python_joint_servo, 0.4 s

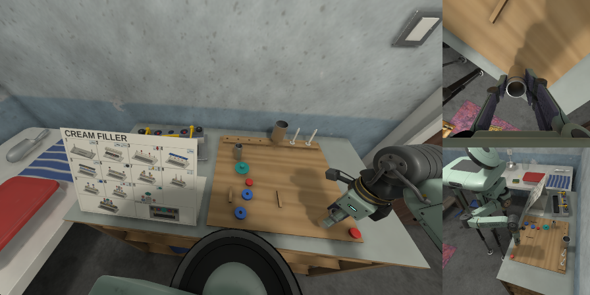R joints 117 97 -75 131 -76 97 -29, 447 -272 885, 0 -1 -100, 71 -71 0, 34. Torso joints 611. Base. Head 11 47. Camera 234 15 1340, 67 13 -73, 19 -98 0
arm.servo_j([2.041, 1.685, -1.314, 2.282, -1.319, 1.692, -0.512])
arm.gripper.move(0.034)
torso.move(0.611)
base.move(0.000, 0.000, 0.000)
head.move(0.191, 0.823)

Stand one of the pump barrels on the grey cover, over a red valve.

arm.servo_j([1.940, 1.716, -1.283, 2.317, -1.268, 1.682, -0.467])
arm.gripper.move(0.024)
torso.move(0.613)
